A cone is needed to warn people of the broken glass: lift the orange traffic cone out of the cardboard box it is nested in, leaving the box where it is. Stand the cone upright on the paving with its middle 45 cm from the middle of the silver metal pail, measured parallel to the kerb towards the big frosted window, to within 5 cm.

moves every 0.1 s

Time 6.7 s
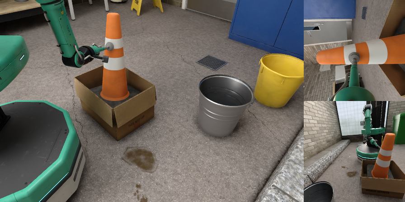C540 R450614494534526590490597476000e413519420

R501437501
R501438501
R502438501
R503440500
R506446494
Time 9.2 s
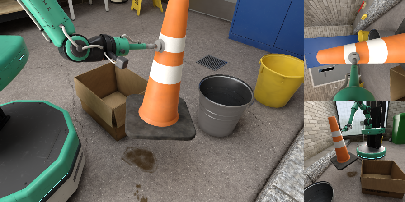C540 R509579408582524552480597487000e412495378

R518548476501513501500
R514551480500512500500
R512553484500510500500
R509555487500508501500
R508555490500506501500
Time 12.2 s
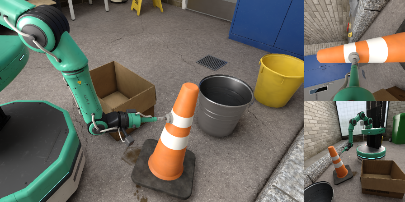C540 R519643394592524532477597492000e438549375

R500498500
hold
hold
hold
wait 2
R497500499501500498500
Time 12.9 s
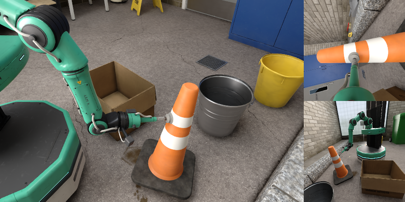C540 R519643394592524532477597493000e438549375

R493503497501500496500
R487507495502500494500
R483511493502500493500
R480514493503500492500
R481514493503500493500
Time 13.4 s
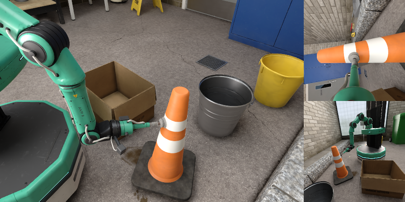C540 R512647391594514532487599496000e436559372

R486512495502500495500
R491508497501499496500
R496505499
hold
R500502502
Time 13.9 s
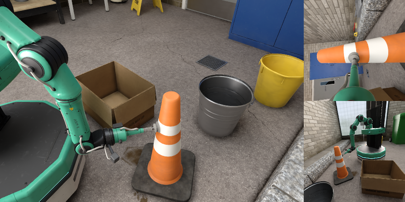C540 R508650389594508533492600498000e434566369

hold
R500503502500500500530
hold
hold
hold
hold
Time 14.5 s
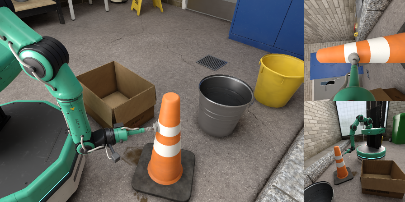C540 R508650390594507533493600498040e434566370

R496502500500500501500
R494501499
R490500497
R485499495
R477496492
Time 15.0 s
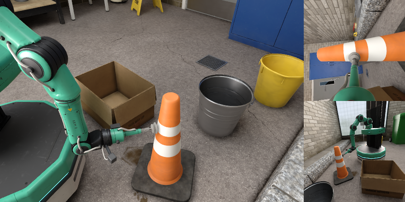C540 R504651389594508533492600498040e433565368

R472492489
R469488489
R471485489
R478488492
R486491495
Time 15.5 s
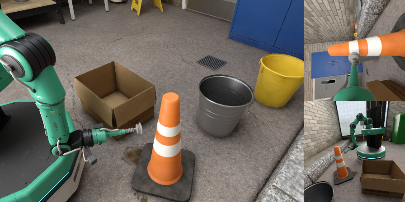C540 R490645384594509533492600498040e430560360

R494495498
R498498499
hold
hold
hold
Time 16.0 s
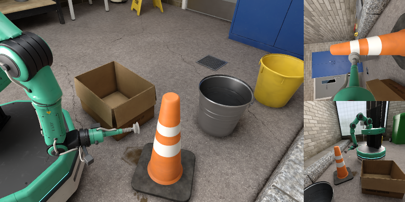C540 R489644383594508533492600498040e429559359

hold
hold
hold
hold
R499499500
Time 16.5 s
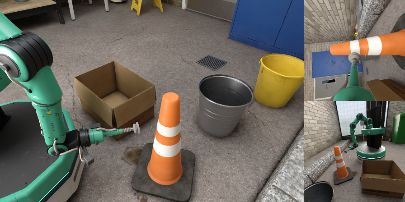C540 R489644383594508533492600498040e429559359

done
